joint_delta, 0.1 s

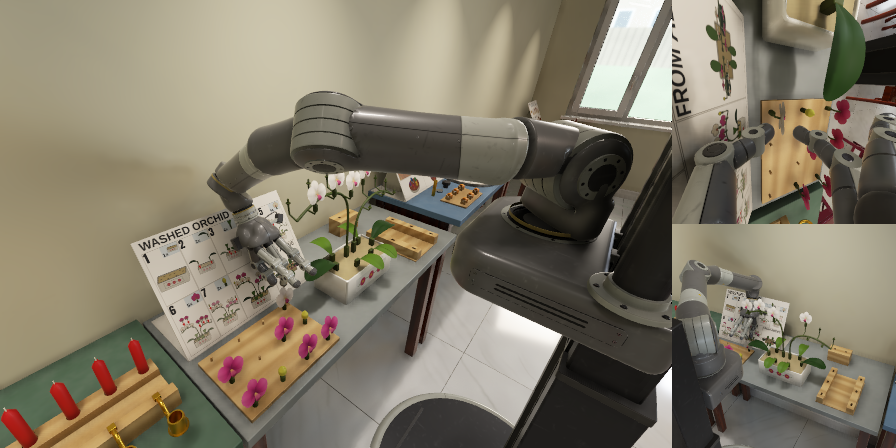R joints -47 81 -53 69 23 102 138, 574 199 100, -43 -10 -89, -90 -1 44, 24, tips 0 -25 176, 30 119 162, 0 22 178, -30 124 157. Torso joints 838. Base. Camera 24 621 642, 56 -67 -48, -76 -65 3

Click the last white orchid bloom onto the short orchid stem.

R499503501504505494500492t500506500i500506494m500494500r500500500 B500500500
